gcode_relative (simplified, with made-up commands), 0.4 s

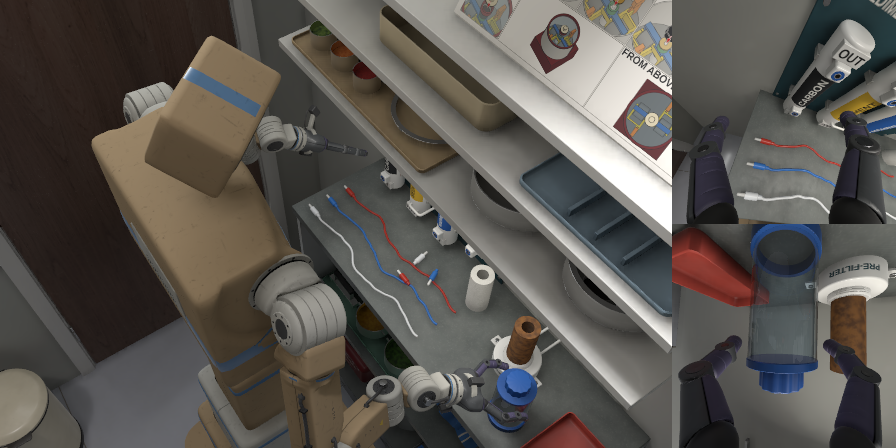R 390 -434 127, 81 -33 -47, 38 92 0, 97, tips 0 -58 146, 0 55 147. L 461 299 187, 79 -7 -61, 20 -91 36, 126, tips 0 75 146, 0 -74 147. Base. Camera -215 -782 1556, 31 52 -80, 83 -56 -4

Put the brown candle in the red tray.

T1 G91 G1 X2.8 Y3.6 Z59.0 A3.9 B9.2 C0.7 S94.2
T1 M100 (thumb) 0.0 1.3 0.0
